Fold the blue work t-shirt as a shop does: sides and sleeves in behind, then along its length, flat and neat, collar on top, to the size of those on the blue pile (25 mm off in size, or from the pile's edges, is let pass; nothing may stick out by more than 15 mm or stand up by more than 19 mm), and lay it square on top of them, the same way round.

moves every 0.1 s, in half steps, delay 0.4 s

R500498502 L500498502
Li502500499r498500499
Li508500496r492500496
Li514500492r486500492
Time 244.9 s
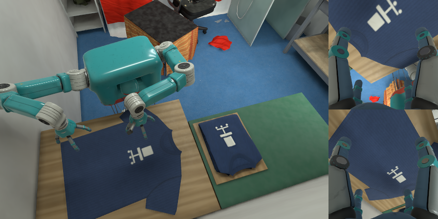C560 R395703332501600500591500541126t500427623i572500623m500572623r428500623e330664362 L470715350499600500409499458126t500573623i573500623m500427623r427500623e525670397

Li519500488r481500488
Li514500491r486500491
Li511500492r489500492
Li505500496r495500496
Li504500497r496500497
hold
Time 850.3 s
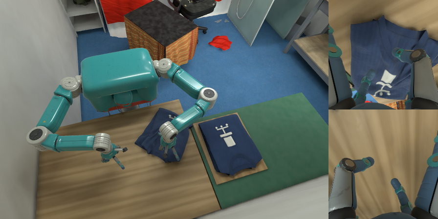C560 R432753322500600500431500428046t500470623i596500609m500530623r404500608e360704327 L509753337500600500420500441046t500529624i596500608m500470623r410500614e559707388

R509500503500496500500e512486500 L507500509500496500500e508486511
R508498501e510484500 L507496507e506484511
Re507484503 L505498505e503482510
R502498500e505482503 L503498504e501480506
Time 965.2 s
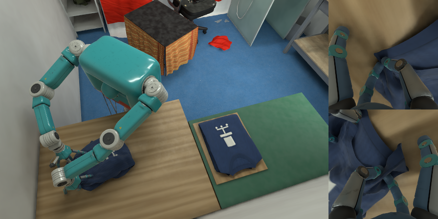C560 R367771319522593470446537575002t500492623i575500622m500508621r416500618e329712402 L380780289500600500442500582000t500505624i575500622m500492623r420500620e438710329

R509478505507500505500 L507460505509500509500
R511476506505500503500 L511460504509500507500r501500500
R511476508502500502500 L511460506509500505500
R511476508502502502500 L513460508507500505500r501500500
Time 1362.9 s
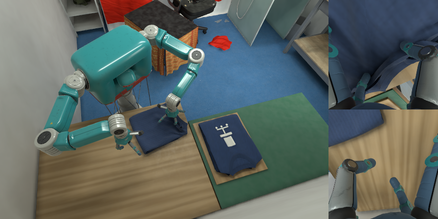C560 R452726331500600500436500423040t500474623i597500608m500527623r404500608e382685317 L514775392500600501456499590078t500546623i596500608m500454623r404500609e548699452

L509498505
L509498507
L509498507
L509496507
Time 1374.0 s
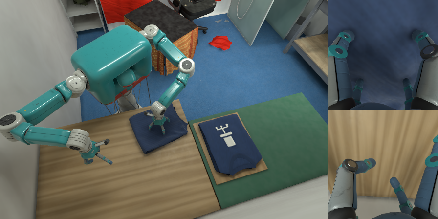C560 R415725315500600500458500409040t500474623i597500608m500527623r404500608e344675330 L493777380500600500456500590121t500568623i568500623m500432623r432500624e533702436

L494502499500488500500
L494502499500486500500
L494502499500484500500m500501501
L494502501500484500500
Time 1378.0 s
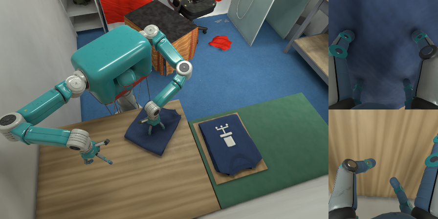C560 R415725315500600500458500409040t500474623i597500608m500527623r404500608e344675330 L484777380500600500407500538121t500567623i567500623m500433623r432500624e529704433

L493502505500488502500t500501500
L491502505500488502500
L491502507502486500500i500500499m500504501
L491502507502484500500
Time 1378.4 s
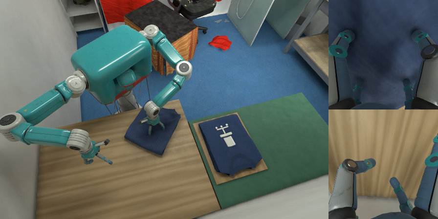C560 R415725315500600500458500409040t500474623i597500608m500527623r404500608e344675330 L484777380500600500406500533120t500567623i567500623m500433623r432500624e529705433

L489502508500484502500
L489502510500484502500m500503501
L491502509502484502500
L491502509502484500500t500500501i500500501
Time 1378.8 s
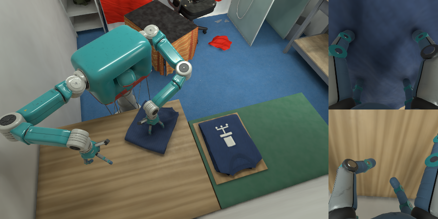C560 R415725315500600500458500409040t500474623i597500608m500527623r404500608e344675330 L483777381500600500403500525121t500568623i567500623m500433623r432500624e529705433

L489502510500484500500
L490502512500484502500
L490502512500484502500
L490502512500482500500
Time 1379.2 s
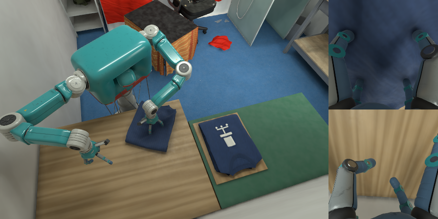C560 R415725315500600500458500409040t500474623i597500608m500527623r404500608e344675330 L481777382500600500401500512121t500568623i568500623m500433623r432500624e529705433

L490502512502482500500t500501499
L490502514502484502500
L490502514500484502500i499500500
L490502514500484500500
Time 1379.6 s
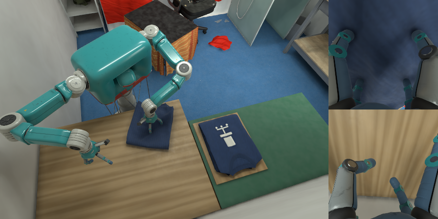C560 R415725315500600500458500409040t500474623i597500608m500527623r404500608e344675330 L479777384500600500400500503121t500567624i568500623m500433623r432500624e529706433

L490502516502484500500m500503502
L490502516502484500500
L490502516500484502500
L490502516500484502500m500503501
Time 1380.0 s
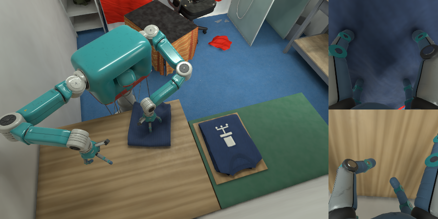C560 R415725315500600500458500409040t500474623i597500608m500527623r404500608e344675330 L478777386500600500400499491121t500568623i568500623m500433623r432500624e529706434

L488502516500484502500
L489502518500484500500
L491502518502484500500
L492502515502486502500
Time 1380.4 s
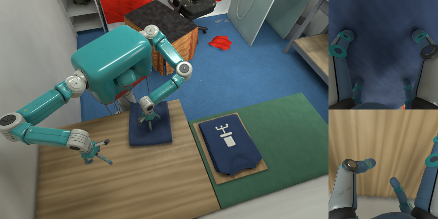C560 R415725315500600500458500409040t500474623i597500608m500527623r404500608e344675330 L476777388500600500402500480122t500568623i568500623m500432624r432500624e530707434

L492502513500488502500m500503500
L494502513500490502500t500499500
L494502511500492502500
L495502509500494500500i499500501
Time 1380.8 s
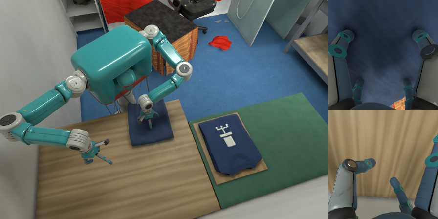C560 R415725315500600500458500409040t500474623i597500608m500527623r404500608e344675330 L474777391500600500405500469122t500568623i568500623m500433624r432500624e530707434

L495502509
L497502507502498502500
Li498500500
L499502504500498502500t500500501m500502501
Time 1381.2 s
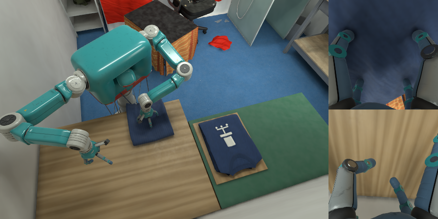C560 R415725315500600500458500409040t500474623i597500608m500527623r404500608e344675330 L473777393500600500407500463121t500567623i568500623m500433623r432500624e530708435

hold
hold
hold
hold
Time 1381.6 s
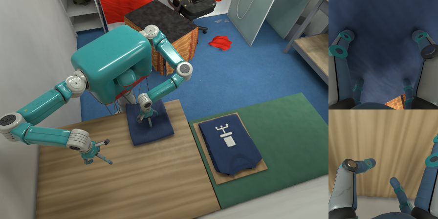C560 R415725315500600500458500409040t500474623i597500608m500527623r404500608e344675330 L473777393500600500408500462121t500567623i567500623m500433623r432500624e530708435

hold
hold
Lm500502501
Lt500500499
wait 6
Lt500500501i500500501
hold
hold
Li499500500
hold
Lm500501501
hold
hold
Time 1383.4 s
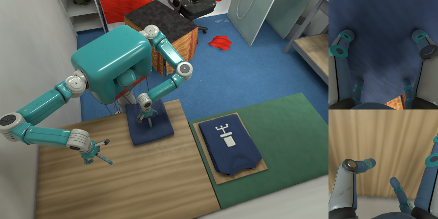C560 R415725315500600500458500409040t500474623i597500608m500527623r404500608e344675330 L473777393499600500408499462121t500568624i567500623m500433623r432500624e530708435

L499498504i499500500m500502500
L499492504
L500480502
L500468502m500501500
L498458502i501500500
L498450500m500499500
L504446501500502498500
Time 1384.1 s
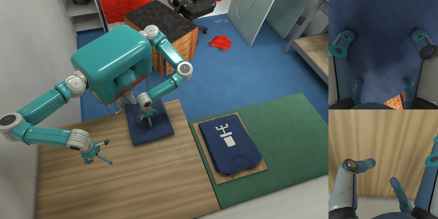C560 R415725315500600500458500409040t500474623i597500608m500527623r404500608e344675330 L473776394499600500408499462120t500568624i567500623m500434623r432500624e530708435

L511446504
L525450506500504500500m500499500
L542452510500506500500
L557456516502506500500
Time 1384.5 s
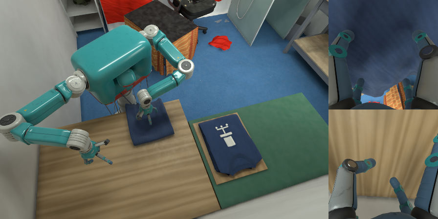C560 R415725315500600500458500409040t500474623i597500608m500527623r404500608e344675330 L473767394499600500408499462120t500568624i568500623m500434623r432500624e532703435

L566458520502506500500
L570462522500504500500
L570462520500504500500
L568464520500506500500
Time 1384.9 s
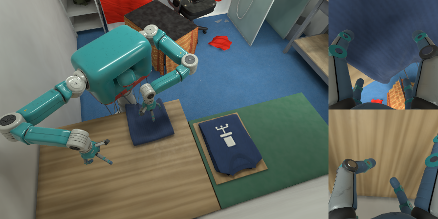C560 R415725315500600500458500409040t500474623i597500608m500527623r404500608e344675330 L480756395500600500406500465122t500568624i568500623m500432623r432500624e536696438

L563464519
L560466521502502500500
L558466520500502500500
L558466520500502500500
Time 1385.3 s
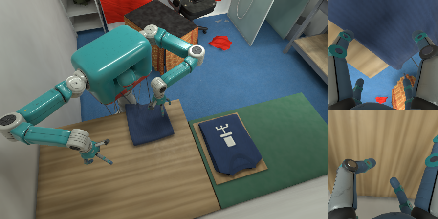C560 R415725315500600500458500409040t500474623i597500608m500527623r404500608e344675330 L496748400499600500405500469122t500568624i568500623m500432623r432500624e546691449

L560468521
L560468521500502498500
L560470519
L553474518500502500500
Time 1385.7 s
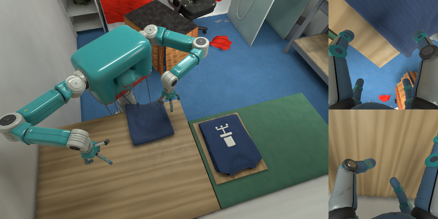C560 R415725315500600500458500409040t500474623i597500608m500527623r404500608e344675330 L509741404499600500404499471122t500568624i568500623m500432623r432500624e553686460

L545480517
L537484515
L528486510
L517490508
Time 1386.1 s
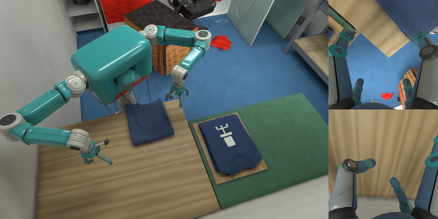C560 R415725315500600500458500409040t500474623i597500608m500527623r404500608e344675330 L523734409500600500404500472122t500568624i568500623m500432623r432500624e556683471

L511494504500502500500
L505496503
hold
hold
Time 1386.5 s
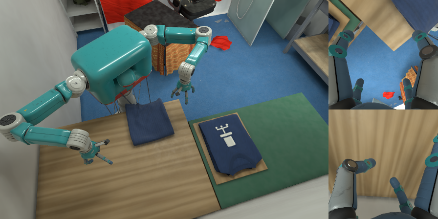C560 R415725315500600500458500409040t500474623i597500608m500527623r404500608e344675330 L530731411500600500404500472122t500568624i568500623m500432623r432500624e558681478

hold
L498498500
L494498499498498502500
L485502496497494507500
L476504491494490513500e500502500
L468506487493486519500e500502502
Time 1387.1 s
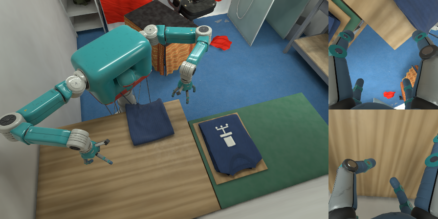C560 R415725315500600500458500409040t500474623i597500608m500527623r404500608e344675330 L531731412499600500404500473122t500568624i568500623m500432623r432500624e558681479

L459506484490482526500e503510508
L451506481489478532500e503518506
L444500478487472536500e503518510
L438500475490468542500e505518507
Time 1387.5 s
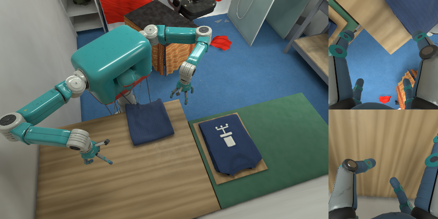C560 R415725315500600500458500409040t500474623i597500608m500527623r404500608e344675330 L527732410492600497406492468122t500568624i568500623m500432623r432500624e558681479

L435490471491464548500e504516512
L434482467492458554500e504520514
L438472465495452559500e504526514
L444464462500450565500e504528516
